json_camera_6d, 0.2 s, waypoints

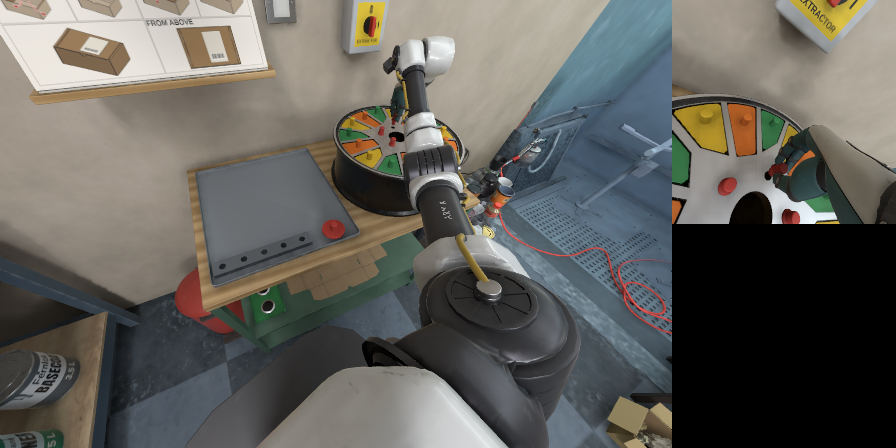R 204 -364 752, -5 60 80, -8 -80 60, 7, tips 15 37 124, 23 60 125, 6 58 125, -10 43 56, -22 42 51. Base. Head -40 49. Camera 1371, 5 -60 -80
{"arm": {"position": [0.204, -0.364, 0.752], "rotation": [-0.996, 0.033, -0.084, -0.077, -0.797, 0.600], "gripper": 0.007, "thumb": [0.015, 0.037, 0.124], "index": [0.023, 0.060, 0.125], "middle": [0.006, 0.058, 0.125], "ring": [-0.010, 0.043, 0.056], "little": [-0.022, 0.042, 0.051]}, "base": [0.000, 0.000, 0.000], "head": [-0.690, 0.851]}

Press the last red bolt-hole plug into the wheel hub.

{"arm": {"position": [0.204, -0.363, 0.751], "rotation": [-0.996, 0.033, -0.084, -0.077, -0.797, 0.600], "gripper": 0.000, "thumb": [0.015, 0.048, 0.121], "index": [0.022, 0.053, 0.122], "middle": [0.006, 0.052, 0.123], "ring": [-0.010, 0.043, 0.056], "little": [-0.021, 0.042, 0.051]}, "base": [0.000, 0.000, 0.000], "head": [-0.689, 0.851]}
